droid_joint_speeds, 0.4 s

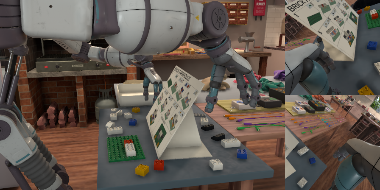R joints -47 72 59 116 72 -51 14, 504 -611 1014, 1 0 -100, 100 -1 1, 119, tips 21 -14 152, 30 130 154, 6 130 155. L joints 65 43 -66 106 77 -59 -21, 582 41 852, -11 -2 -99, -26 96 1, 56, tips 21 -19 153, 34 -96 155, 10 -96 155. Torso joints 514. Base. Camera -4 -1130 1224, 40 88 -26, 91 -42 -2

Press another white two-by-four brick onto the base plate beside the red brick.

[0.00, 0.00, 0.01, 0.01, 0.00, -0.01, 0.00, 0.00, 0.000, 0.000, 0.000, 0.000, 0.000, 0.000, 0.000, 0.000, 0.000, 0.02, -0.31, 0.10, -0.32, -0.73, 0.07, 1.15, 0.53, 0.000, 0.000, 0.000, 0.000, 0.000, 0.000, 0.000, 0.000, 0.000, -0.001, 0.000, 0.000, 0.000]
